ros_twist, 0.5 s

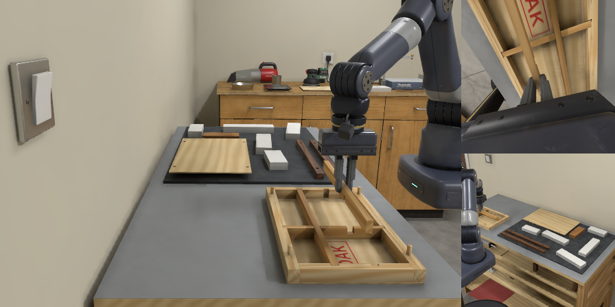R 452 367 94, -1 1 -100, 100 -1 -1, 11. Base. Camera 694 1245 409, 0 -96 -27, -100 0 1

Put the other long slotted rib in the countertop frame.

twist: {linear: {x: -0.003, y: 0.051, z: -0.063}, angular: {x: 0.00, y: -0.01, z: 0.00}}
gripper: {position: 0.000}
cmd_vel: {linear: {x: 0.000, y: 0.000}, angular: {z: 0.000}}
